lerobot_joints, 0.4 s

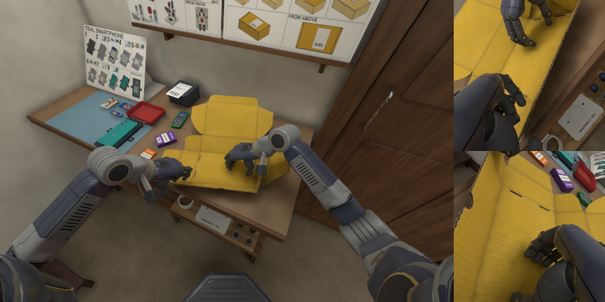R joints 33 43 -63 88 57 -74 -29, 496 -42 17, 0 0 -100, 42 91 0, 51, tips 16 13 124, 21 80 125, 4 80 125, -13 80 122, -27 82 109. L joints 72 49 -88 118 57 -74 -7, 410 164 52, -1 2 -100, -71 71 2, 29, tips 16 -17 107, 16 -77 107, 6 -43 75, -10 -40 67, -21 -39 60. Torso joints 549. Base. Head 0 50. Camera 111 6 586, 64 0 -77, 0 -100 0
{"right_j1.pos": 32.9, "right_j2.pos": 42.9, "right_j3.pos": -63.3, "right_j4.pos": 88.4, "right_j5.pos": 57.3, "right_j6.pos": -73.5, "right_j7.pos": -29.3, "right_grip.pos": 54, "right_thumb_x.pos": 15.5, "right_thumb_y.pos": 13.5, "right_thumb_z.pos": 124.4, "right_index_x.pos": 21.2, "right_index_y.pos": 79.6, "right_index_z.pos": 125.3, "right_middle_x.pos": 4.2, "right_middle_y.pos": 80.0, "right_middle_z.pos": 125.0, "right_ring_x.pos": -12.6, "right_ring_y.pos": 80.3, "right_ring_z.pos": 121.6, "right_little_x.pos": -27.1, "right_little_y.pos": 81.9, "right_little_z.pos": 108.8, "left_j1.pos": 72.4, "left_j2.pos": 49.0, "left_j3.pos": -87.6, "left_j4.pos": 117.6, "left_j5.pos": 57.1, "left_j6.pos": -73.8, "left_j7.pos": -7.2, "left_grip.pos": 30, "left_thumb_x.pos": 16.0, "left_thumb_y.pos": -16.6, "left_thumb_z.pos": 106.7, "left_index_x.pos": 16.2, "left_index_y.pos": -77.3, "left_index_z.pos": 107.3, "left_middle_x.pos": 6.4, "left_middle_y.pos": -43.5, "left_middle_z.pos": 74.6, "left_ring_x.pos": -9.8, "left_ring_y.pos": -40.3, "left_ring_z.pos": 66.5, "left_little_x.pos": -21.4, "left_little_y.pos": -38.9, "left_little_z.pos": 59.8, "t1.pos": 548.8, "forward.pos": 0.0, "left.pos": 0.0, "turn_left.pos": 0.0, "pan.pos": -0.1, "tilt.pos": 49.9}

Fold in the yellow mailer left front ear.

{"right_j1.pos": 33.4, "right_j2.pos": 41.5, "right_j3.pos": -64.0, "right_j4.pos": 87.4, "right_j5.pos": 56.7, "right_j6.pos": -72.3, "right_j7.pos": -30.8, "right_grip.pos": 52, "right_thumb_x.pos": 13.6, "right_thumb_y.pos": 15.3, "right_thumb_z.pos": 125.2, "right_index_x.pos": 21.1, "right_index_y.pos": 79.7, "right_index_z.pos": 125.5, "right_middle_x.pos": 3.2, "right_middle_y.pos": 80.0, "right_middle_z.pos": 126.0, "right_ring_x.pos": -12.6, "right_ring_y.pos": 80.1, "right_ring_z.pos": 121.6, "right_little_x.pos": -27.1, "right_little_y.pos": 82.0, "right_little_z.pos": 108.8, "left_j1.pos": 68.1, "left_j2.pos": 48.0, "left_j3.pos": -87.0, "left_j4.pos": 109.6, "left_j5.pos": 56.2, "left_j6.pos": -69.9, "left_j7.pos": -10.5, "left_grip.pos": 30, "left_thumb_x.pos": 16.0, "left_thumb_y.pos": -16.3, "left_thumb_z.pos": 106.5, "left_index_x.pos": 15.9, "left_index_y.pos": -76.6, "left_index_z.pos": 107.7, "left_middle_x.pos": 6.4, "left_middle_y.pos": -43.5, "left_middle_z.pos": 74.7, "left_ring_x.pos": -9.8, "left_ring_y.pos": -41.0, "left_ring_z.pos": 66.1, "left_little_x.pos": -21.1, "left_little_y.pos": -38.7, "left_little_z.pos": 60.3, "t1.pos": 547.8, "forward.pos": 0.0, "left.pos": -0.3, "turn_left.pos": 0.0, "pan.pos": -0.1, "tilt.pos": 49.9}
